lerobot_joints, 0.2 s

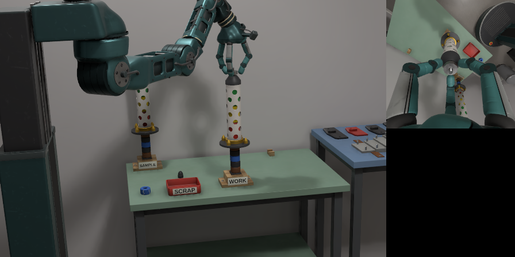R joints -53 81 54 -27 -103 -149, 482 452 394, 0 0 -100, -99 -15 0, 37, tips 0 -28 152, 23 13 152, -23 13 152. Torso joints 572. Base. Camera 130 -1428 721, 11 96 -26, 99 -12 -4
{"j1.pos": -53.0, "j2.pos": 80.8, "j3.pos": 53.9, "j4.pos": -27.4, "j5.pos": -102.6, "j6.pos": -149.5, "grip.pos": 25, "thumb_x.pos": 0.0, "thumb_y.pos": -27.5, "thumb_z.pos": 152.2, "index_x.pos": 22.8, "index_y.pos": 13.2, "index_z.pos": 151.9, "middle_x.pos": -22.7, "middle_y.pos": 13.1, "middle_z.pos": 151.9, "t1.pos": 571.6, "forward.pos": 0.0, "left.pos": 0.0, "turn_left.pos": 0.0}

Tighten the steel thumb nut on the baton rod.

{"j1.pos": -50.7, "j2.pos": 78.1, "j3.pos": 61.1, "j4.pos": -13.8, "j5.pos": -101.1, "j6.pos": -166.2, "grip.pos": 20, "thumb_x.pos": 0.0, "thumb_y.pos": -23.2, "thumb_z.pos": 152.5, "index_x.pos": 19.9, "index_y.pos": 11.6, "index_z.pos": 152.2, "middle_x.pos": -20.0, "middle_y.pos": 11.7, "middle_z.pos": 152.2, "t1.pos": 571.7, "forward.pos": -0.2, "left.pos": 0.0, "turn_left.pos": 0.0}
